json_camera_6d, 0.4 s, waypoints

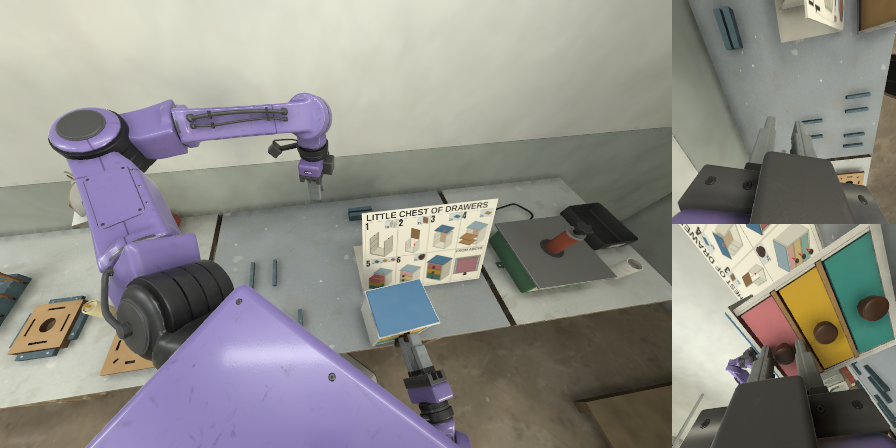R 185 293 564, -22 -80 56, -34 60 72, 31. L -51 -90 611, 0 58 82, -21 80 -56, 24. Base. Camera 771, 0 -58 -81
{"right": {"position": [0.185, 0.293, 0.564], "rotation": [0.912, 0.032, 0.409, -0.344, 0.605, 0.718], "gripper": 0.031}, "left": {"position": [-0.051, -0.090, 0.611], "rotation": [0.978, 0.169, -0.124, -0.210, 0.800, -0.562], "gripper": 0.024}, "base": [0.000, 0.000, 0.000]}

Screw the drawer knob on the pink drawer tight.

{"right": {"position": [0.185, 0.294, 0.565], "rotation": [0.787, -0.490, -0.375, 0.574, 0.356, 0.737], "gripper": 0.031}, "left": {"position": [-0.051, -0.091, 0.611], "rotation": [0.978, 0.169, -0.124, -0.210, 0.800, -0.562], "gripper": 0.024}, "base": [0.000, 0.000, 0.000]}
